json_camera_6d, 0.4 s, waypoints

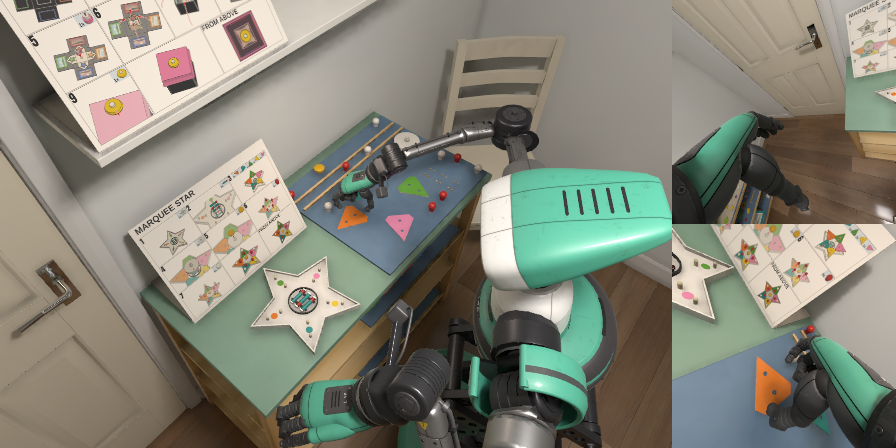R 50 -47 1432, 3 64 77, -98 -12 13, 44, tips 14 7 120, 15 87 120, 6 44 74, -10 40 66, -21 39 60. L -10 280 712, 1 62 78, 100 5 -5, 96, tips 15 12 123, 21 -106 124, 4 -106 125, -13 -107 122, -28 -104 102. Base. Camera 1158, 0 -62 -78
{"right": {"position": [0.050, -0.047, 1.432], "rotation": [-0.176, 0.763, -0.622, -0.984, -0.119, 0.133], "gripper": 0.044, "thumb": [0.014, 0.007, 0.120], "index": [0.015, 0.087, 0.120], "middle": [0.006, 0.044, 0.074], "ring": [-0.010, 0.040, 0.066], "little": [-0.021, 0.039, 0.060]}, "left": {"position": [-0.010, 0.280, 0.712], "rotation": [0.072, -0.782, 0.619, 0.997, 0.054, -0.049], "gripper": 0.096, "thumb": [0.015, 0.012, 0.123], "index": [0.021, -0.106, 0.124], "middle": [0.004, -0.106, 0.125], "ring": [-0.013, -0.107, 0.122], "little": [-0.028, -0.104, 0.102]}, "base": [0.000, 0.000, 0.000]}

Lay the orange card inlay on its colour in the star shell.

{"right": {"position": [0.055, -0.047, 1.444], "rotation": [-0.207, 0.762, -0.614, -0.978, -0.142, 0.153], "gripper": 0.043, "thumb": [0.014, 0.007, 0.120], "index": [0.015, 0.087, 0.120], "middle": [0.006, 0.044, 0.073], "ring": [-0.010, 0.040, 0.065], "little": [-0.021, 0.039, 0.059]}, "left": {"position": [-0.010, 0.280, 0.712], "rotation": [0.086, -0.778, 0.623, 0.996, 0.067, -0.054], "gripper": 0.096, "thumb": [0.015, 0.012, 0.123], "index": [0.021, -0.106, 0.124], "middle": [0.004, -0.106, 0.125], "ring": [-0.013, -0.107, 0.122], "little": [-0.028, -0.104, 0.102]}, "base": [0.000, 0.000, 0.001]}
